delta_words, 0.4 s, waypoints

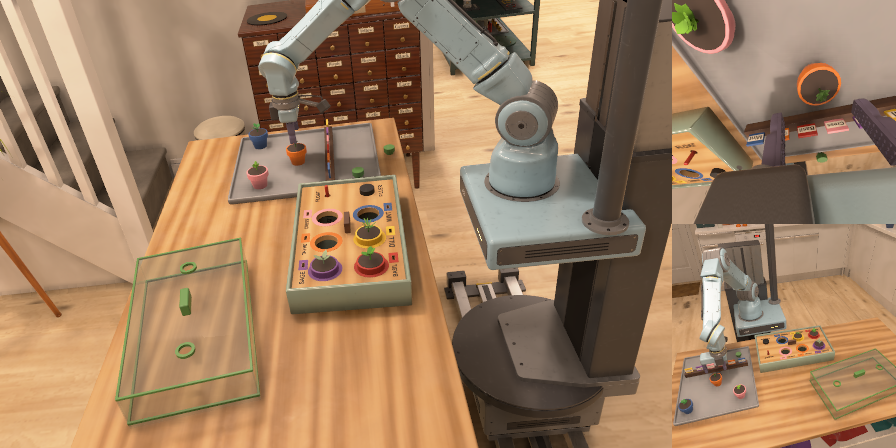R -184 659 1341, 0 100 0, 1 0 100, 68. Base. Camera 760, -6 57 82, 99 11 0

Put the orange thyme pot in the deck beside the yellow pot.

R left 7 down 7 away 18 tipaway 0 B500500500
